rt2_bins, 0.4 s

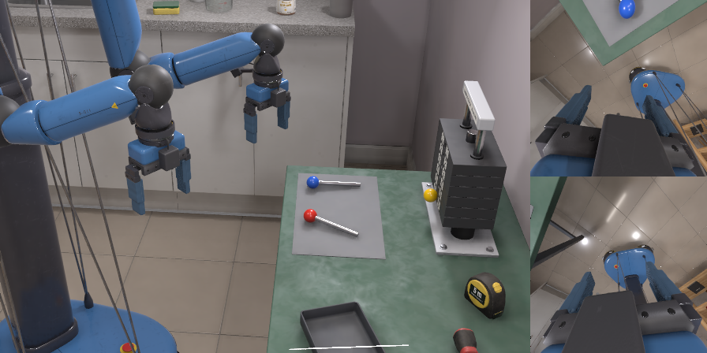R 455 55 1011, 0 0 -100, 0 -100 0, 94. L 326 458 956, 0 0 -100, 0 -100 0, 94. Base. Camera 1363 -556 1716, -61 59 -52, 70 72 0

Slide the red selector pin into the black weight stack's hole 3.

0 128 128 128 128 128 128 0 128 128 128 128 128 128 0 166 149 128
